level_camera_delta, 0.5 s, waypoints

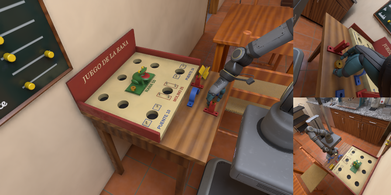R 252 603 555, 0 100 0, -90 0 -43, 24, tips 13 14 104, 13 65 106, 6 36 62. Base. Camera 623, -5 70 71, 100 8 0

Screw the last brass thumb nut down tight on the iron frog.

R499503501500500500499t500501500i500498500m500500500 B500500500
